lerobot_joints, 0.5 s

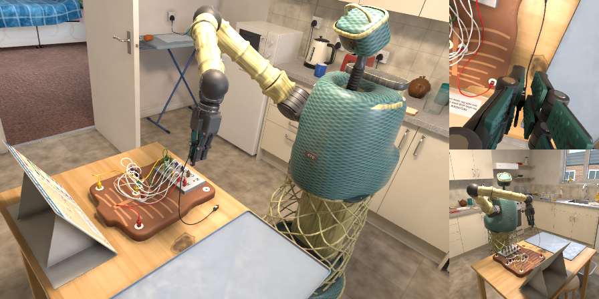R joints 137 39 55 113 -66 -70 55, 682 -132 296, 17 2 -99, -11 99 0, 11. Torso joints 514. Base. Camera 1241 535 846, -61 -60 -51, -75 65 12
{"j1.pos": 137.3, "j2.pos": 38.6, "j3.pos": 54.7, "j4.pos": 112.9, "j5.pos": -65.6, "j6.pos": -70.4, "j7.pos": 54.9, "grip.pos": 10, "t1.pos": 514.0, "forward.pos": 0.0, "left.pos": 0.0, "turn_left.pos": 0.0}

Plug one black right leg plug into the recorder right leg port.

{"j1.pos": 139.8, "j2.pos": 50.1, "j3.pos": 47.7, "j4.pos": 126.5, "j5.pos": -76.7, "j6.pos": -65.9, "j7.pos": 58.8, "grip.pos": 0, "t1.pos": 513.8, "forward.pos": -0.1, "left.pos": 0.1, "turn_left.pos": 0.0}
